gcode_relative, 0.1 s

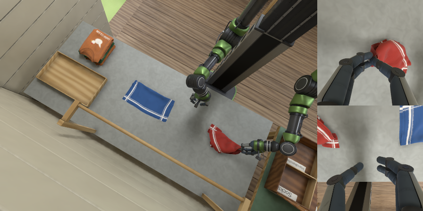R 486 -194 174, 5 8 -100, 1 -100 -8, 30, tips 0 -24 146, 12 23 146, -12 23 147. L 597 207 115, 33 -15 -93, -2 -99 16, 0, tips 0 7 144, 12 -3 146, -12 -2 146. Base. Camera 867 -321 1157, -23 -8 -97, -50 87 5

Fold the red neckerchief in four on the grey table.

T1 G91 G1 X0.0 Y1.0 Z-2.2 A-0.2 B0.1 C0.0 S30.4
T2 G91 G1 X-1.1 Y7.5 Z-10.2 A0.2 B-0.6 C-0.3 S0.0
